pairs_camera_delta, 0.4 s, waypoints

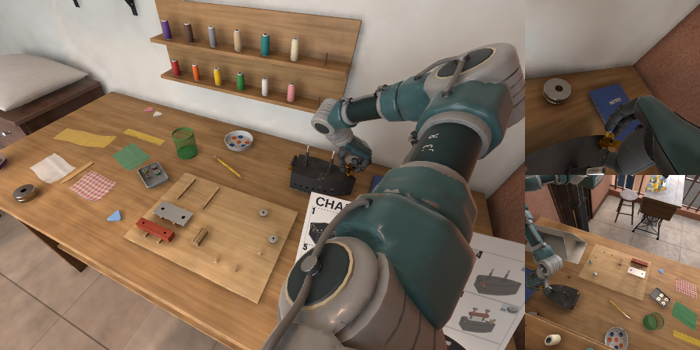R 274 -23 789, 2 72 69, 100 -7 5, 26, tips 15 26 124, 24 67 125, 6 67 125, -10 40 65, -21 39 58. Base. Head -60 45. Camera 658, 0 -71 -71

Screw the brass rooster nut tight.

position x=+0 y=-22 z=-22 rotation rx=+0.0 ry=-1.4 rz=-1.4 grip=-1 thumb thumb_x=+0 thumb_y=+0 thumb_z=+0 index index_x=+0 index_y=+0 index_z=+0 middle middle_x=+0 middle_y=+0 middle_z=+0 ring ring_x=+0 ring_y=+0 ring_z=+1 little little_x=+0 little_y=+0 little_z=+1 | base forward=+0 left=+0 turn_left=+0.0
